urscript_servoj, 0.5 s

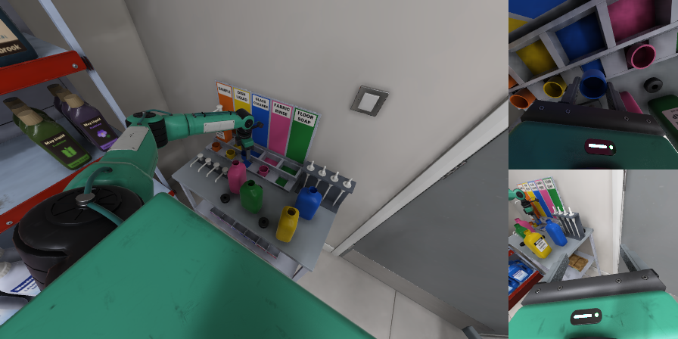R joints 105 125 -138 134 -34 16 -93, 367 -383 253, 79 54 -30, 56 -83 0, 100. L joints 65 52 -82 74 79 -74 -11, 646 440 89, 0 -1 -100, -54 -84 0, 49. Torso joints 711. Base. Camera 118 43 738, 54 35 -76, 55 -84 0
servoj([1.8402, 2.1837, -2.4042, 2.3375, -0.5879, 0.2790, -1.6250]) # right
rq_move(23) # right
servoj([1.1275, 0.9133, -1.4231, 1.2870, 1.3709, -1.2945, -0.1909]) # left
rq_move(141) # left
set_torso([0.711])
set_base([0.000, 0.000, 0.0000])

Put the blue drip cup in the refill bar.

servoj([1.8438, 2.1852, -2.4092, 2.3359, -0.5884, 0.2801, -1.6279]) # right
servoj([1.0951, 0.8851, -1.4493, 1.2287, 1.3672, -1.2304, -0.1869]) # left
rq_move(148) # left
set_torso([0.712])
set_base([0.000, 0.000, 0.0002])
